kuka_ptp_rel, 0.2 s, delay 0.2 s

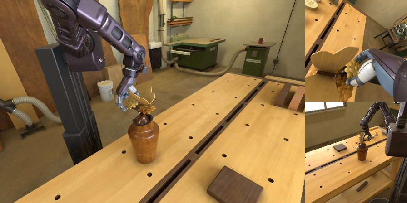R joints -31 127 7 132 104 -68 -156, 308 -311 290, 29 7 -96, -87 -40 -29, 54, tips 13 6 105, 20 73 106, 5 72 105, -9 36 47, -18 35 43. Torso joints 931. Camera 413 -886 607, -3 88 -47, 100 1 -4

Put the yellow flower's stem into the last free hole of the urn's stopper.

PTP_REL {A1 -0.48, A2 0.41, A3 0.19, A4 0.05, A5 -0.25, A6 -0.02, A7 0.03}
GRIP(39.6)
